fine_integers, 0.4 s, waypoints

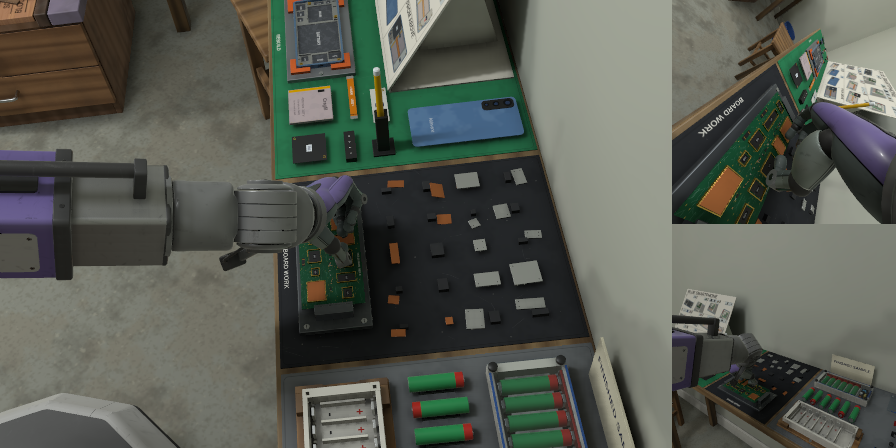R 668 3 26, 42 -18 -89, 24 97 -8, 12, tips 18 26 104, 18 69 105, 6 36 86, -9 31 78, -18 32 70. Base. Camera 553 -608 908, 10 58 -81, 95 -30 -10
66843,287,2622,2993,26582,-1907,1180,1751,2604,10380,1775,6927,10503,582,3640,8650,-867,3147,7840,-1811,3210,7005,0,0,0

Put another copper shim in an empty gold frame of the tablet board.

68034,-292,3575,2818,26202,-1544,1523,1751,2404,10380,1675,7227,10503,573,3661,8662,-874,3135,7734,-1783,3221,7050,21,-4,5
